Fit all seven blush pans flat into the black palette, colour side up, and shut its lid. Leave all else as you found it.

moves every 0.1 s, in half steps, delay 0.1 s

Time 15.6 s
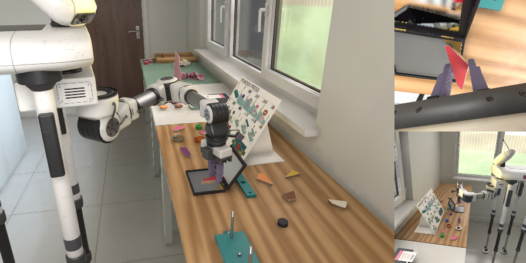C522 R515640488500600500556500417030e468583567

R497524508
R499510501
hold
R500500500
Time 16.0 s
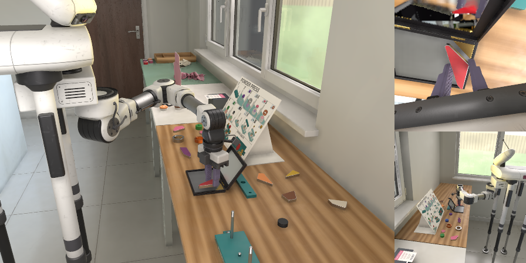C522 R512647493500600500560501420030e465585569

hold
R500502500
R500504497500502500500
R500506497
R501508499
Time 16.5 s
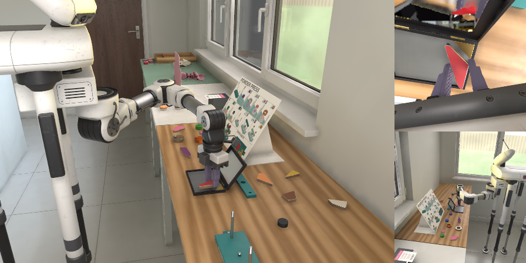C522 R512647492500600500559501419030e465586569

R500510500
R500512500
R501510499
R504508496
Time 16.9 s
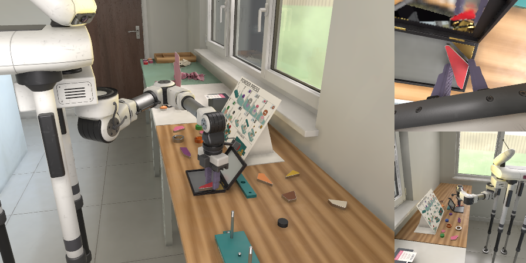C522 R512650492500600500559500419030e465587569

R504504496
R503504497
hold
hold
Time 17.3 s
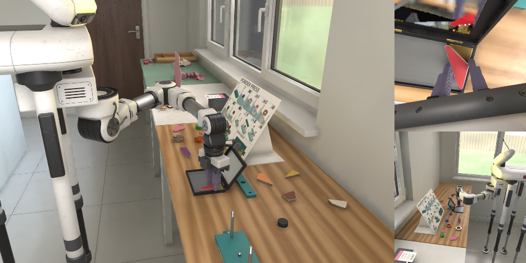C522 R513651492500600501559501419030e466587569

R500500500499500499500
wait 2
R500500500500500500510
R500500500500500500506
hold
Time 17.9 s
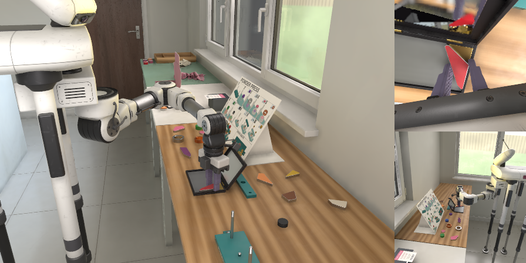C522 R513651492500600500559500419030e466587569

hold
hold
hold
R501490499
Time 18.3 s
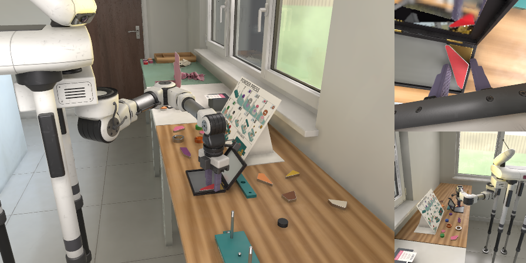C522 R513651492500600500559500419036e466587569

R503474497
R513454494500496500527
R529438485500488500500
R554432471500476500500
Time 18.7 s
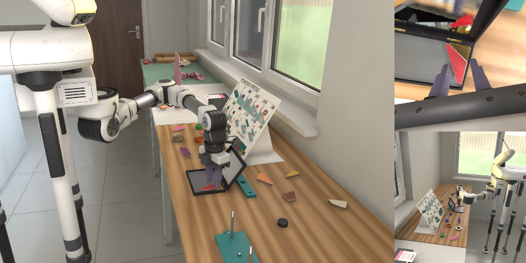C522 R513647492500600500559500419036e466585568

R582438457500464500500
R602458450500454500500
R614478448500452500500
R619492459500452500500
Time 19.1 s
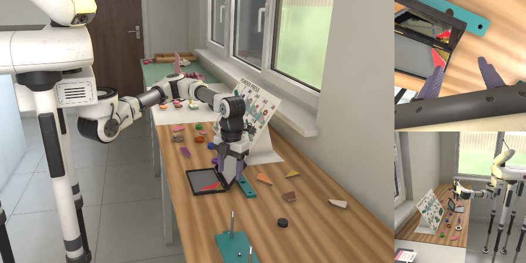C522 R529634484500600500576500435063e479578559

R625498475500452500500
R628504494499450499500
R626514506499452499500
R614524514500458497500
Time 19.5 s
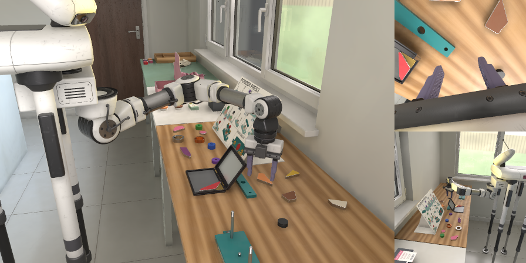C522 R554633479499600500594501465063e492577544

R595534514501470499500
R570534513501482499500
R546530510500492497500
R527520506
